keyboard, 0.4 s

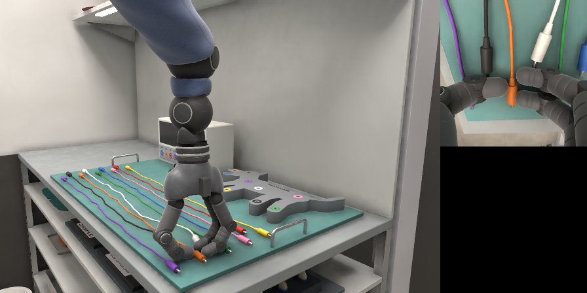R -42 325 611, 3 100 -7, 86 1 52, 8, tips 0 -18 159, 15 12 160, -15 13 160. Base. Camera 1230, 0 19 98, 100 0 0

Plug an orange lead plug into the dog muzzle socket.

> x8 thumb 0 11 -5 index 0 -7 -4 middle 0 -6 -4
